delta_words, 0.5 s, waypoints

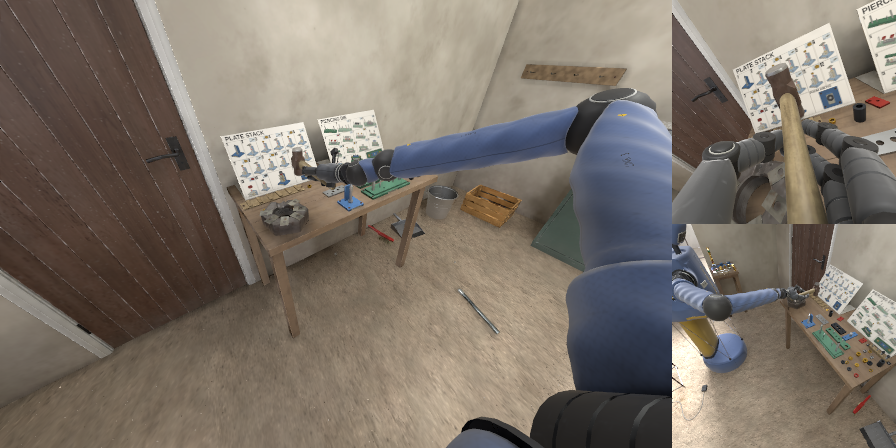R -105 394 822, -66 32 68, 74 44 51, 3, tips 0 -7 173, 15 31 181, -15 5 174. Base. Head -14 38. Camera 1382, 0 62 78, 100 0 0

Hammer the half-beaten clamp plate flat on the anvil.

R right 1 down 85 away 53 tipaway 1 cw 2 close 3t500515492i500466488m500491496 B500500500
